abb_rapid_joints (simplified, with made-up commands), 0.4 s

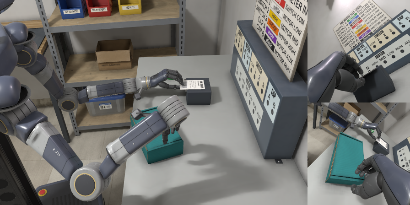R joints 46 67 -42 70 84 -105 -54, 523 -279 934, -4 3 -100, 32 95 1, 28, tips 15 25 125, 21 68 126, 4 68 125, -12 69 122, -27 71 109. L joints -1 28 -8 65 -47 15 53, 715 73 878, 85 -31 -42, -40 14 -91, 7, tips 16 -36 125, 21 -60 125, 4 -56 125, -13 -60 121, -28 -58 109. Torso joints 485. Base. Camera 310 -941 1614, 21 77 -61, 95 -29 -4
T_ROB_R: MoveAbsJ [46.5,67.1,-42.2,70.4,83.8,-105.0,-54.3], v10, fine, tool0;
T_ROB_R: g_MoveTo 27.9;
T_ROB_R: Set_thumb [15.1,25.3,124.8];
T_ROB_R: Set_index [20.9,68.1,125.8];
T_ROB_R: Set_middle [4.3,68.3,125.4];
T_ROB_R: Set_ring [-12.3,69.1,121.7];
T_ROB_R: Set_little [-27.2,70.7,109.4];
T_ROB_L: MoveAbsJ [-0.6,27.5,-8.1,65.5,-47.4,15.1,52.8], v10, fine, tool0;
T_ROB_L: g_MoveTo 6.6;
T_ROB_L: Set_thumb [15.5,-36.3,124.6];
T_ROB_L: Set_index [20.7,-59.6,125.3];
T_ROB_L: Set_middle [3.8,-56.2,125.3];
T_ROB_L: Set_ring [-12.5,-59.8,121.3];
T_ROB_L: Set_little [-27.7,-58.1,109.0];
Set_torso [485.2];
Set_base [0.0,0.0,0.0];

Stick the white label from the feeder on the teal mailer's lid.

T_ROB_R: MoveAbsJ [46.4,67.1,-42.2,70.3,83.8,-105.0,-54.4], v10, fine, tool0;
T_ROB_R: g_MoveTo 28.1;
T_ROB_R: Set_thumb [15.2,25.0,124.8];
T_ROB_R: Set_middle [4.3,67.6,125.0];
T_ROB_R: Set_little [-27.2,71.4,109.4];
T_ROB_L: MoveAbsJ [-0.9,27.6,-7.7,65.1,-47.1,15.2,52.3], v10, fine, tool0;
T_ROB_L: g_MoveTo 0.0;
T_ROB_L: Set_thumb [15.2,-41.3,124.4];
T_ROB_L: Set_index [20.7,-51.7,125.4];
T_ROB_L: Set_middle [3.7,-53.6,125.3];
T_ROB_L: Set_ring [-12.6,-52.1,121.4];
T_ROB_L: Set_little [-27.7,-53.5,109.0];
Set_base [0.0,-0.1,0.0];
